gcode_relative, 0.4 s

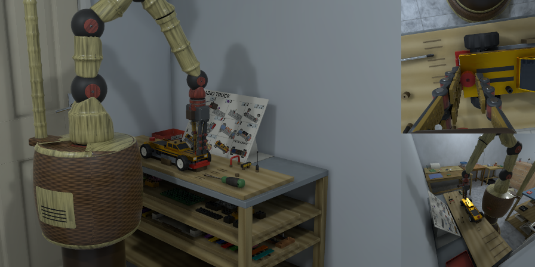R 360 -264 107, 0 0 -100, 40 92 0, 23. Camera -1469 -1260 697, 85 46 -25, 47 -88 -1

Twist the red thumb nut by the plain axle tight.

G91 G1 X0.3 Y0.4 Z0.0 A0.0 B0.0 C-0.1 S38.4
